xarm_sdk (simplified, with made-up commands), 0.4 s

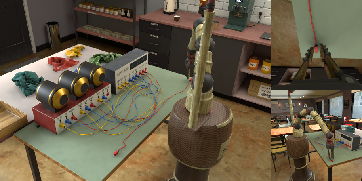R 388 -596 47, 3 -17 -98, 99 14 0, 24. Base. Camera -507 1333 1135, 53 -68 -51, -78 -62 1
arm.set_servo_cartesian([388.0, -595.9, 46.7, 179.9, 9.9, 98.2])
arm.set_gripper_position(152)
base.move(0.0, 0.0, 0.0)

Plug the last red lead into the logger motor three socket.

arm.set_servo_cartesian([386.7, -595.6, 42.4, 180.2, 10.1, 99.0])
